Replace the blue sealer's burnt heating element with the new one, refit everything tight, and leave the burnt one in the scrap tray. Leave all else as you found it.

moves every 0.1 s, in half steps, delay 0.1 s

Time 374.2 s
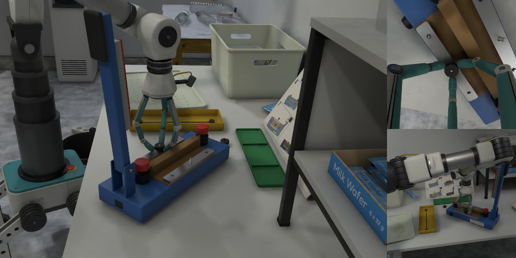C527 R480628470500600500490500400028t500480699i519508700m484512699e403507449

R498496501500362497500t500499501i500502500e507494502
R497496503500360500500t500498501
R497496503500360500500i500501500m499500500e506500501
R497496503500360500500
R498496501500360500500
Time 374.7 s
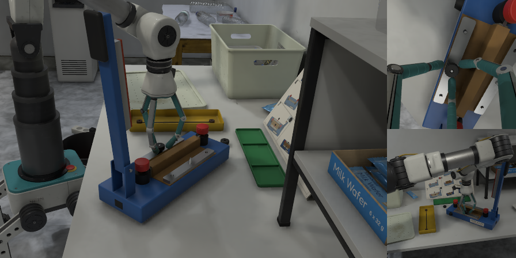C527 R480627470500600500574500433031t500478699i519511700m481512699e404506449

R498496501499360498500e510496502
R498496501499360498500
R498496501499360498500e506500501
R498496501499360498500
R498498501500358500500
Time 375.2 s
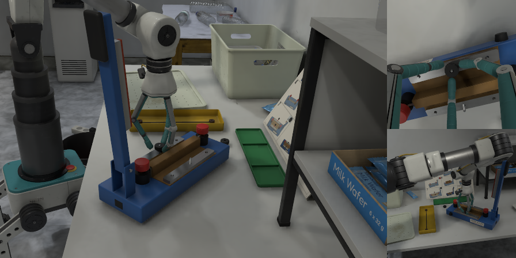C527 R480627470501600501598499520032t500478699i519511700m481512699e404504450

R498498501500358500500e513498503
R498494501499364498500
R500476503499386498500
R506458508499412498500e494496499
R531442529500434500500e513508500
